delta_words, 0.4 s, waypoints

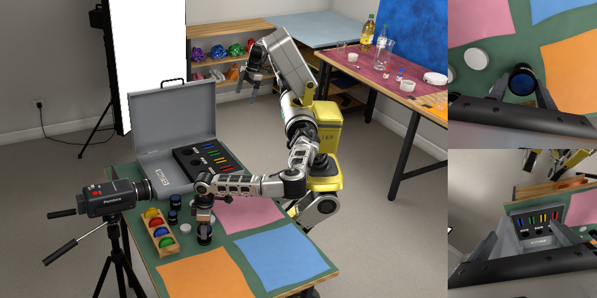R 119 847 1772, -23 97 -13, 47 -1 -88, 110. L -39 1076 1138, 0 100 1, -3 1 -100, 52. Base. Camera 1130, 2 54 84, 100 -3 0

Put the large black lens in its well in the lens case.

L right 1 up 23 away 1 tipaway 0 close 10 B500500500
